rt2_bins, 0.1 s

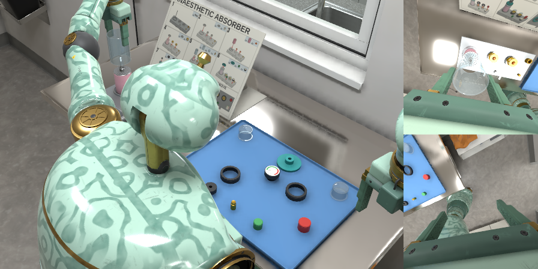R 331 -279 361, 0 0 -100, -5 -100 0, 110. L 351 733 244, 0 -1 -100, 15 -99 1, 67. Base. Camera -208 -497 993, 44 61 -66, 81 -58 0

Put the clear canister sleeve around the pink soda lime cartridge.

0 128 128 128 128 128 128 0 128 128 122 128 128 128 127 128 128 128
